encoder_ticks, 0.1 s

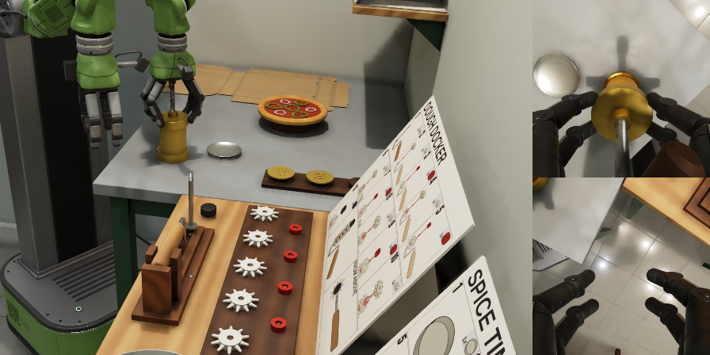R joints 7 3 49 62 117 152 133, 535 -250 151, 0 0 -100, 92 -38 0, 55, tips 19 -36 147, 18 36 147, -18 36 147, -18 -35 146. L joints -30 -14 79 32 140 119 -118, 455 -23 98, 0 0 -100, -31 -95 0, 50, tips 19 34 146, 18 -32 146, -18 -33 146, -18 35 146. Torso joints 786. Base. Camera 1425 -793 605, -59 66 -46, 72 69 6
2123,2084,2605,2756,3374,3778,3557,55,19,-36,147,18,36,147,-18,36,147,-18,-35,146,1703,1886,2945,2415,3637,3404,702,50,19,34,146,18,-32,146,-18,-33,146,-18,35,146,786,0,0,2048

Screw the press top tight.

2122,2091,2600,2752,3376,3776,3559,55,19,-36,147,18,35,146,-18,35,146,-18,-35,146,1703,1879,2936,2404,3659,3366,580,35,19,19,142,18,-9,140,-18,-10,140,-18,11,140,785,0,0,2048
